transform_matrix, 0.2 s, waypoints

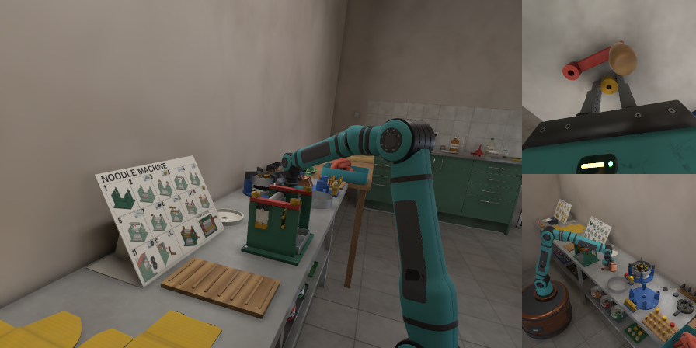R 578 -501 15, 0 0 -100, 97 -26 0, 29. Base. Camera 333 782 455, 28 -94 -21, -95 -31 8
matrix: 0.261 0.965 0.001 0.578 0.965 -0.261 0.000 -0.501 0.001 0.001 -1.000 0.015; gripper: 0.029
base: 0.000 0.000 0.000

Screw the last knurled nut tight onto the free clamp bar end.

matrix: 0.261 0.965 -0.005 0.578 0.965 -0.261 -0.001 -0.501 -0.003 -0.004 -1.000 0.025; gripper: 0.000
